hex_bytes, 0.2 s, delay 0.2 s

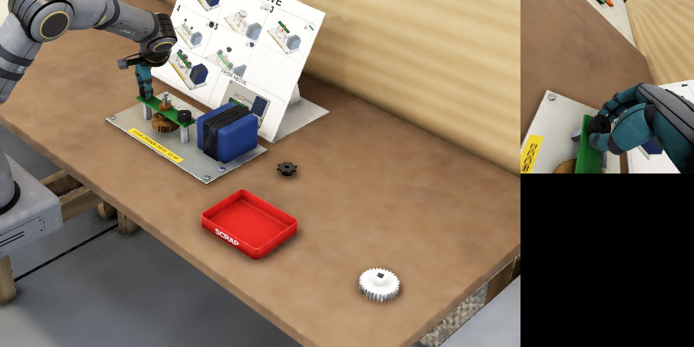R -230 977 1667, 1 100 0, -32 0 95, 23, tips 13 21 104, 20 56 105, 6 56 104. Base. Camera 1058, 1 58 81, 100 -2 0

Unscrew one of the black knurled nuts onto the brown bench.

80D8017F58017FB285E68800800800800800800800800800800800800
